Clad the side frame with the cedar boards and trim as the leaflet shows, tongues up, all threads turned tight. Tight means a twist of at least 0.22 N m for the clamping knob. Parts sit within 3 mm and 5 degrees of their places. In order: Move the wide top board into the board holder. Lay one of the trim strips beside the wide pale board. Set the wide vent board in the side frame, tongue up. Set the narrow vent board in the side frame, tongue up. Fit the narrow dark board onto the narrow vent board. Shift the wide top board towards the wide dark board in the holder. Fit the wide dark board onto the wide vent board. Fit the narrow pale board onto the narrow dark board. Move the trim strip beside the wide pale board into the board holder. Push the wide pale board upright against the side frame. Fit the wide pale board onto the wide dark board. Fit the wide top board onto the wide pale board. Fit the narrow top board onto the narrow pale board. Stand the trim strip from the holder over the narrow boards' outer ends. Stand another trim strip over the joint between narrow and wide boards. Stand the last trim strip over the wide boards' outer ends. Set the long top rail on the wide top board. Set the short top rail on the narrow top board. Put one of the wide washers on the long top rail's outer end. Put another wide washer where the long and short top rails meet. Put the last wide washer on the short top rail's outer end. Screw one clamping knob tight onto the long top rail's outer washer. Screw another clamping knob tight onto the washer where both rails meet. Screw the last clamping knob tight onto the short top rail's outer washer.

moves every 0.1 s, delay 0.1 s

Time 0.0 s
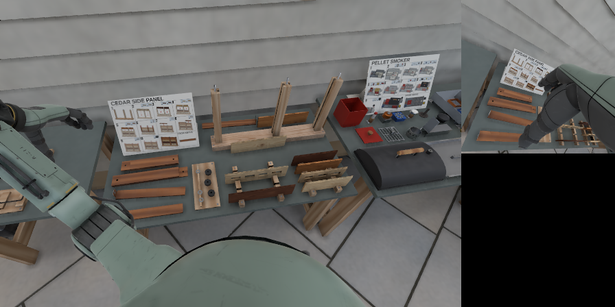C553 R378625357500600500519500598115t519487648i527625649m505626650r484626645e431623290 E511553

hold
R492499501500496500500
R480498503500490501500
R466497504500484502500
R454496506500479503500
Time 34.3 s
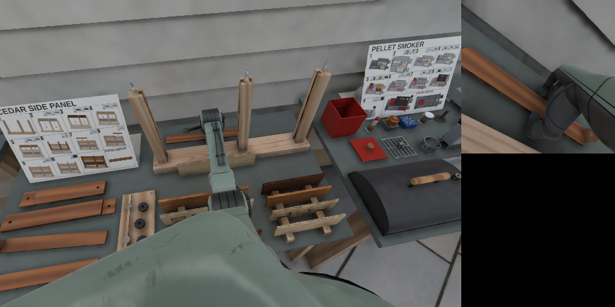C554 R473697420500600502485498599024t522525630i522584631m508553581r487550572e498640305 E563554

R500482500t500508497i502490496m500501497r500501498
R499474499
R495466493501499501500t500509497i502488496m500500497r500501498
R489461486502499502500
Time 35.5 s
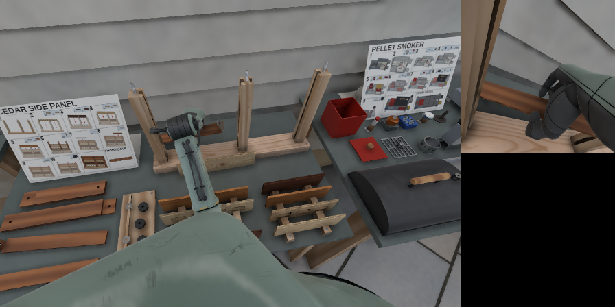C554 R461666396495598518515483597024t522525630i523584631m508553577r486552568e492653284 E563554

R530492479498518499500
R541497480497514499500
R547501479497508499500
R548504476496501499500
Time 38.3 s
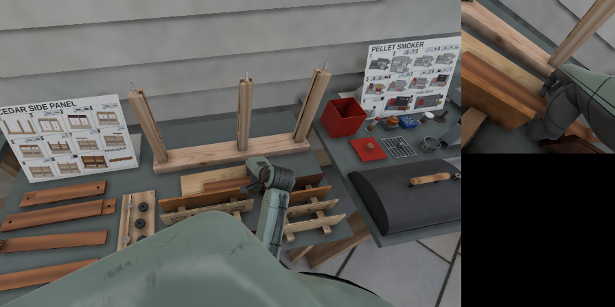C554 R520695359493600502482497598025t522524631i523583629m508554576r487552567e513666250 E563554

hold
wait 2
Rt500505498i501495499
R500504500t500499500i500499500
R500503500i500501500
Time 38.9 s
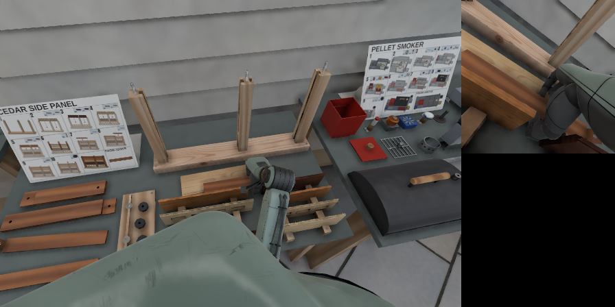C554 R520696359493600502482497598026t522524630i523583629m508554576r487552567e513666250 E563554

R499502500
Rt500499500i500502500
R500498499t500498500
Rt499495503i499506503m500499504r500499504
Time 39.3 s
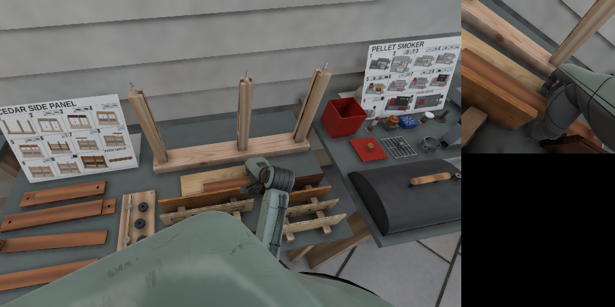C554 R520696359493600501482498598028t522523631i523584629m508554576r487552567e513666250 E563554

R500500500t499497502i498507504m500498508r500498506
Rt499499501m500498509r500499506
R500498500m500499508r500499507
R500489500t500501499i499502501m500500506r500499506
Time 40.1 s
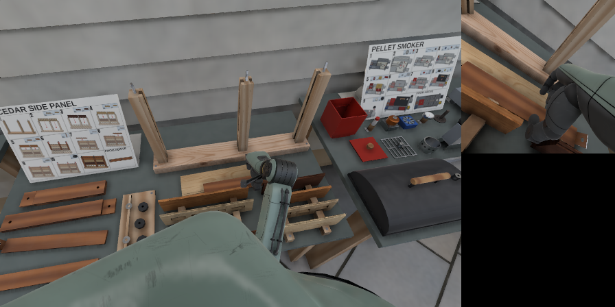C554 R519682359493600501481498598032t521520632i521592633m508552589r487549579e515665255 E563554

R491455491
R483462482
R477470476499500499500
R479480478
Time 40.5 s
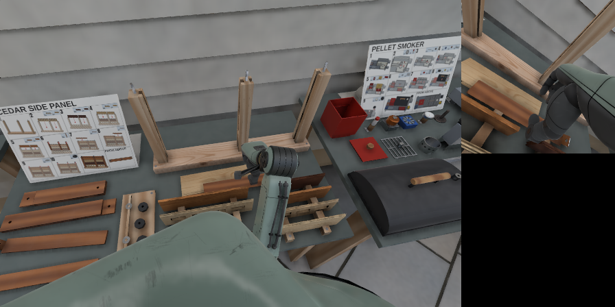C554 R512665352495600501481498598032t521521632i521592633m508552589r487549579e514664258 E563554

R484488485500500500500
R491495492
hold
R500500500
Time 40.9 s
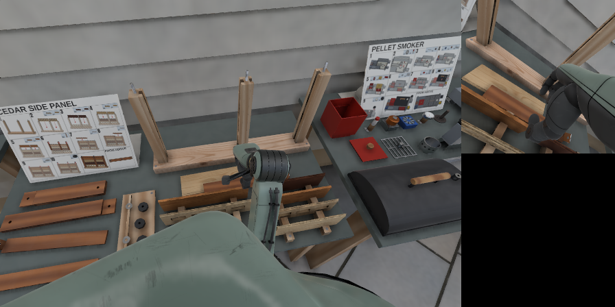C554 R508662347495600501481498598032t521521632i521592633m508552589r487549579e513665257 E563554

hold
hold
Rt501498504i500504506m500500506r500499502
Rt501489512i501515514m499506526r500498516
Rt503477515i502526515m497532550r498513546
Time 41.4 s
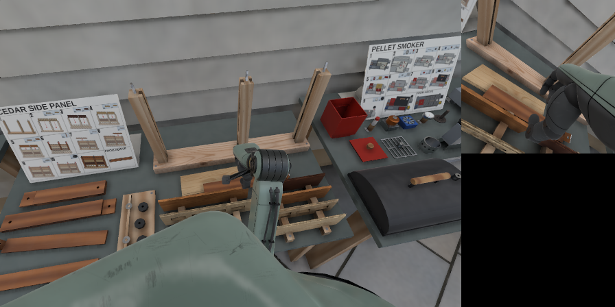C554 R508662347495600501481498598035t522519635i521595638m508552593r487548581e513665257 E563554

Rt499473511i504523509m497561551r497547562
Rt500479503i506512502m499563531r497576545
Rt498490500i504506499m501541509r500555519
Rt498495499m500519500r501527501
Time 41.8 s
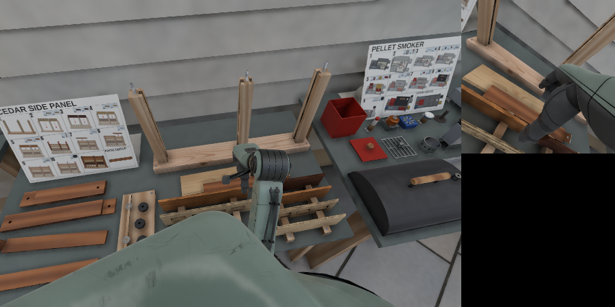C554 R508662347495600501481498598104t522492649i525621650m505607650r484592646e513665257 E563554

Rr500513498
Rm500503500
hold
R500497500
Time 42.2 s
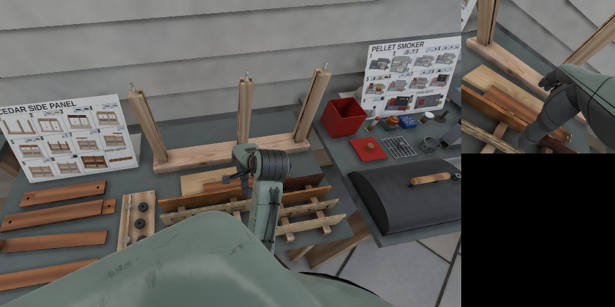C554 R508662347495600501481498598115t520487647i527625649m505626650r484626645e513665257 E563554

R500493500e500493500
R500488500e500486499
R500483500e500481498
R500479499e500479500
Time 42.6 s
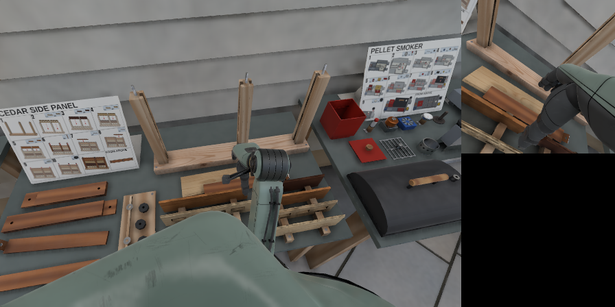C554 R508661347495600501481498598115t520487647i527625649m505626650r484626645e513665257 E563554

R500475500e500478503
R500475500e501478504
R500476500e500479503
R500480500e500480500
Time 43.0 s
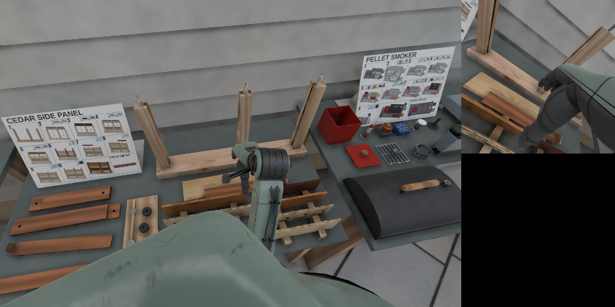C554 R508660347495600501481498598115t520487647i527625649m505626650r484626645e513664258 E563554

R500481500e500480499
R500480499e500480500
R500480499e500480500
R500480500e500480500
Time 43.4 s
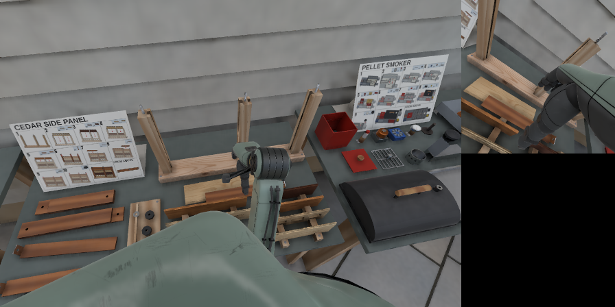C554 R508660347495600501481498598115t520487647i527625649m505626650r484626645e513664258 E563554

R500481500e500480500
R500481500e500480499
R500480500e500480500
R500479500e500480501
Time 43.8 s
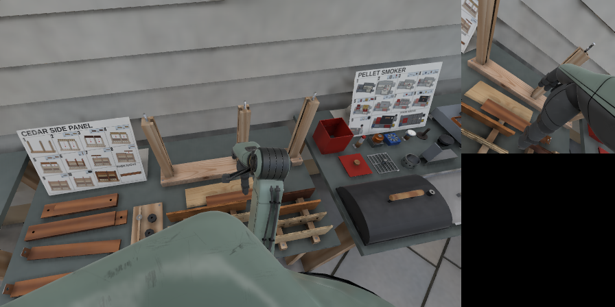C554 R508660347495600501481498598115t520487647i527625649m505626650r484626645e513663258 E563554

R500481500e500480500
R500481500e500480499
R500480500e500480500
R500480500e500480500
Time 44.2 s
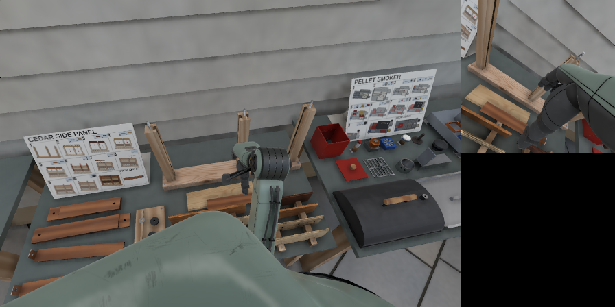C554 R508660347495600501481498598115t520487647i527625649m505626650r484626645e513663258 E563554

R500480500e500480500
R500480500e500480500
R500480500e500480500
R500481500e500480499
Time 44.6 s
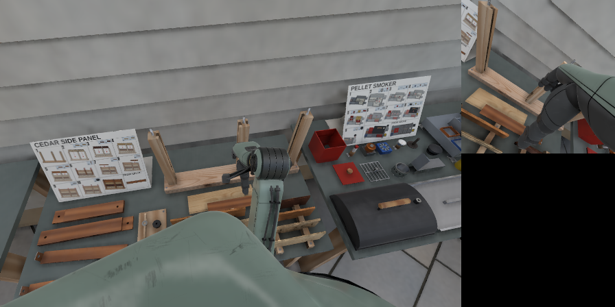C554 R508660347495600501481498598115t520487647i527625649m505626650r484626645e513664259 E563554

R500485499e499481496
R500489499e499484495
R500494500e500491497
hold
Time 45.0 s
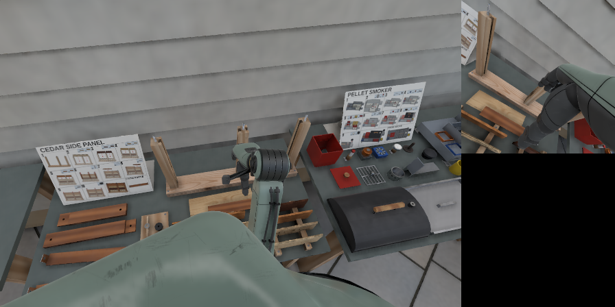C554 R508662347495600501481499598115t520487647i527625649m505626650r484626645e513665257 E563554

hold
hold
hold
hold
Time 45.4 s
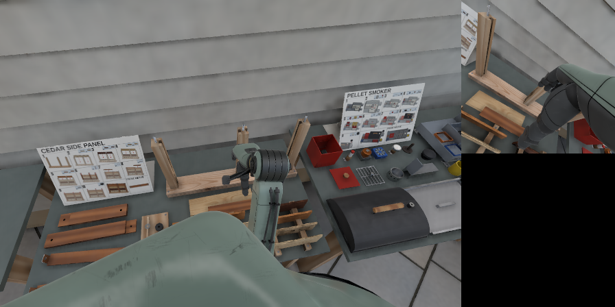C554 R508662347495600501481498598115t520487647i527625649m505626650r484626645e513665257 E563554

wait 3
R494510495t499506501i500496501m500498500r500498500
R488522488500499499500t499510501i500492501m500495500r500494500
R482533482t500512501i500489501m500491500r500491500
R478539478500500499500t500511500i500490500m500490500r500490500
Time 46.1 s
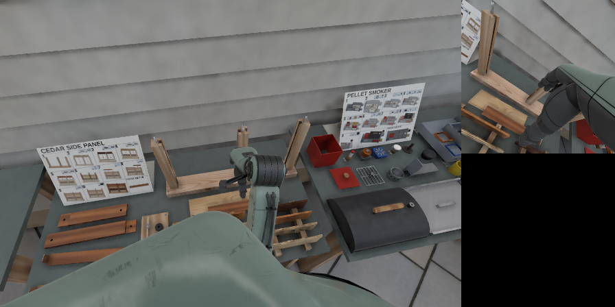C554 R505667345496600500480499598110t519492648i527620650m505624650r484624645e512666251 E563554

R476543477500500499500t500511500i501490500m500489500r500490500
R476543477500499499500t500511500i501490500m500489500r500489500
R477543477500499499500t500511500i500490500m500489500r500489500
R477543478t500511500i500489500m500489500r500489500
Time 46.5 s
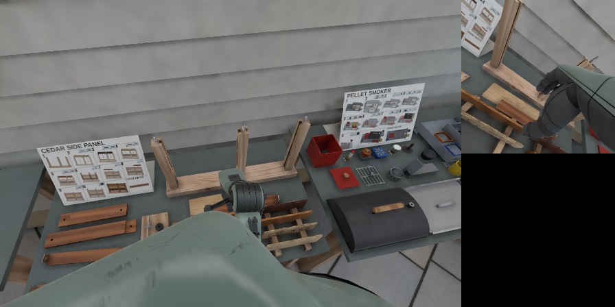C554 R494687334498600500479500598079t520508649i528605650m505608650r484608645e511666226 E563554

R477544478501499499500t500511500i500489500m500490500r500489500
R478545478t500510500i500489500m500489500r500489500
R481546481t500509500i500489500m500489500r500489500
R484545485500500500500t500508500i500489500m500489500r500490500
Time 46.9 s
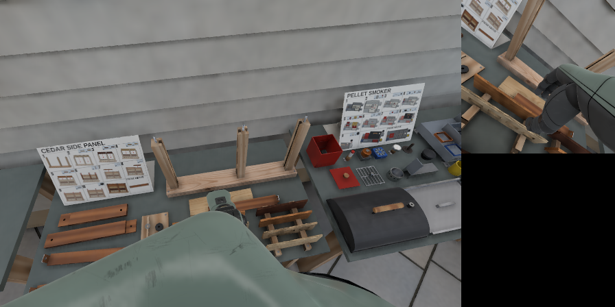C554 R485704326500600500478500598055t520520649i527592650m505596650r484596645e515664215 E563554

R490538491t500509500i500489500m500489500r500490500
R496528497t500509500i500494500m500489500r500489500
R499515500t500508500i500495500m500495500r500495500
Rt500503500m500495500r500496500
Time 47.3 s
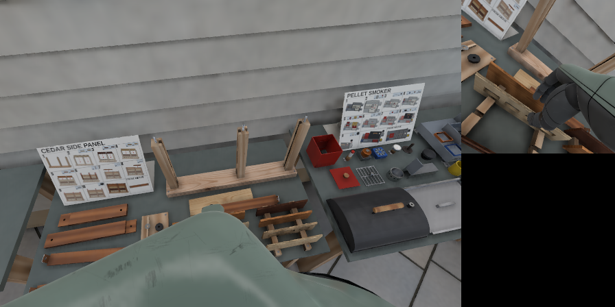C554 R481722322500600500478500598029t520532649i527579650m505580650r484581645e518663211 E563554

Rm500499500r500497500
Rt500504499i500496499m500497499
R500501500t500502500i500498500m500497500
R500511500t500504500i500495500m500495500r500496500
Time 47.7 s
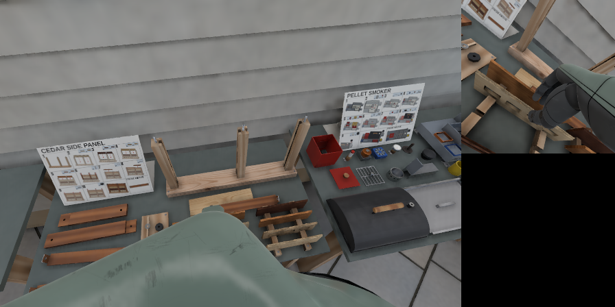C554 R481722322500600500478500598023t520535649i527576650m505578650r484578645e518663211 E563554

R499520500t500503500i500495500m500496500r500495500
R499523500t500504500i500494500m500495500
R499521500t500504500i500494500m500495500r500495500
R500513500t500504500i500494500m500495500r500495500
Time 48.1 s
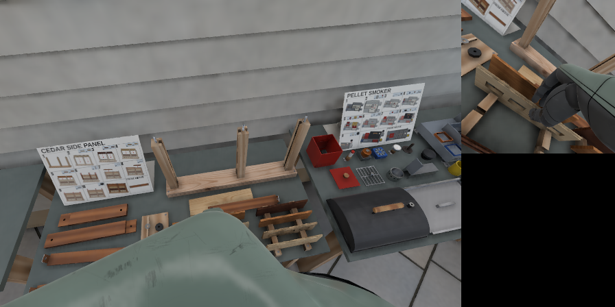C554 R480731322500600500478500598012t520540649i527570650m505572650r484573645e518663212 E563554

R501504500500500501500t500504500i500494500m500495500r500495500
Rt500499500i500499499m500495500r500495500
R500500500500500499500m500495500r500495500
R499500500500500499500t500503499i500496499m500500499r500494500
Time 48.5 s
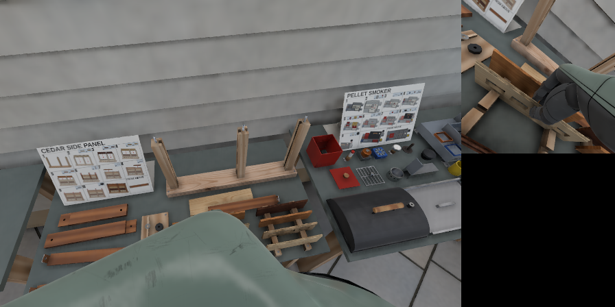C554 R481733322499600500478500598006t520540649i527566650m505566650r484566645e518663212 E563554

R500500500500500501500t500509498i500494499m500501499r500494500
Rt501513497i499492498m500500499
Rm500498499r500498499
Rr501497498
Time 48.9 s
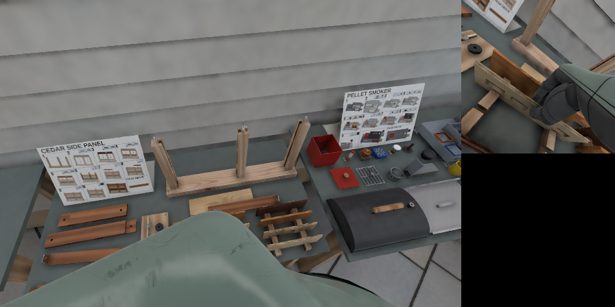C554 R480733322499600500478500598005t520541649i527564650m505566649r483562646e518663212 E563554

R500500500i500492498r501496498
R500498500m500499500r501497499
R500487500
R500474501
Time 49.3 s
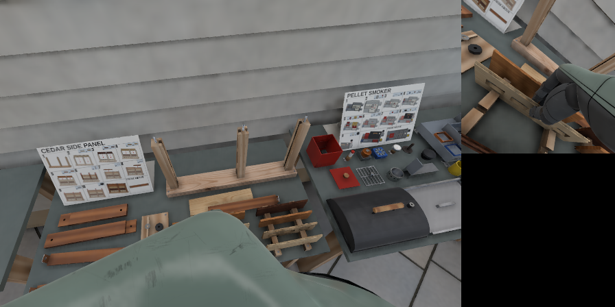C554 R480732322499600500478500598004t520541649i527564651m505565649r484562646e518663212 E563554

R499460504500499500500
R499451508
R498449516499498500500
R497450522499498500500
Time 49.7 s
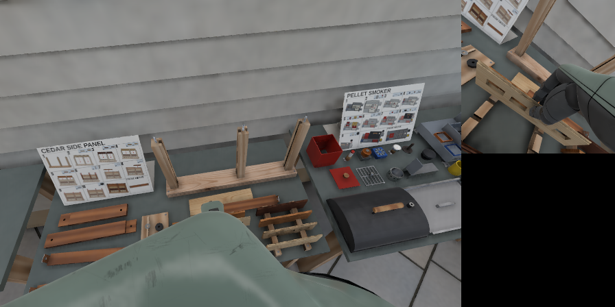C554 R480711325499600500477500597004t520542649i528564651m505565649r484562646e516664215 E563554

R496452527
R496454530500499500500
R496456532
R496456532
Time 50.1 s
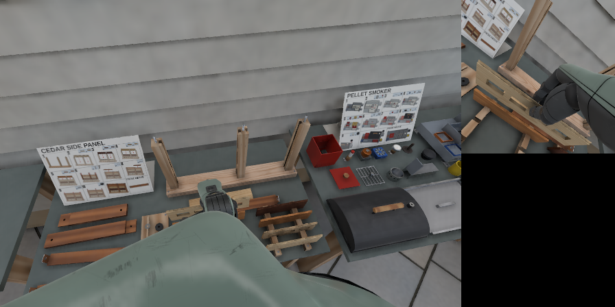C554 R479693336498600500475499597004t520542649i528564651m505565649r484562646e513666227 E563554

R495456532
R495457532500499500500
R495457532
R496457532
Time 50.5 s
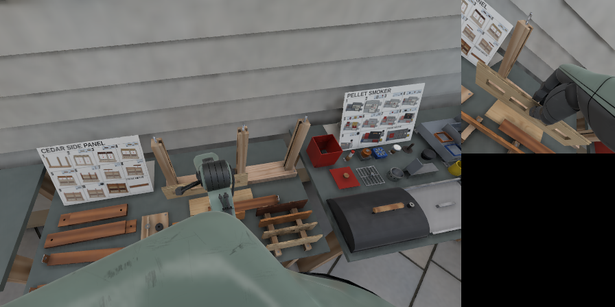C554 R477674350498600500474499597004t520542649i528564651m505565649r484562646e507666250 E563554

R496457532501500500500
R495457533
R495457533
R495457533
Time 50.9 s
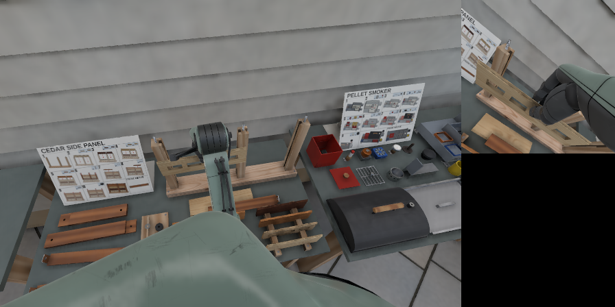C554 R474653366498600501474499597004t520542649i528564651m505565649r484562646e501657279 E563554

R495458534501499500500t500511497i499491496r500498499
R495460535
R495464535500500500500
R494471534
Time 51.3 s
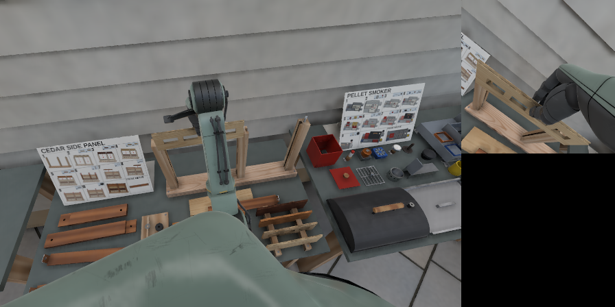C554 R472637380499600501473499596004t520542649i527564650m505565649r484562646e498648295 E563554

R496491523
R498509511
R499511503
R500503500
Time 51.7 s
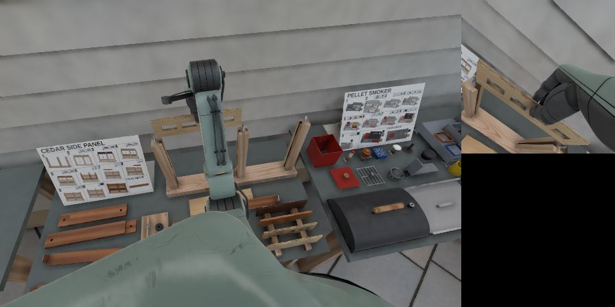C554 R471635388499600500474499596004t520542649i527564650m505565649r484562646e496641303 E563554

R500500500500500500500
R500501500
hold
R501503500500500499500
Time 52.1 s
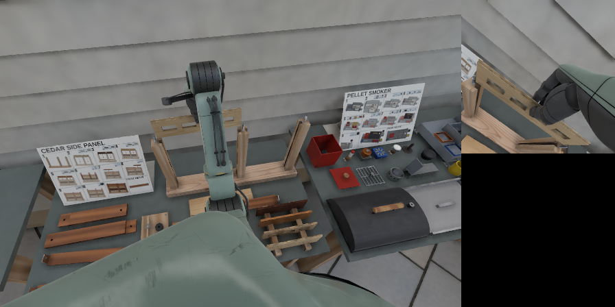C554 R471636389499600500473499596004t520542649i527564650m505565649r484562646e496641303 E563554

R501505500499501498500
R500507500
R499509500499501499500
R500511500
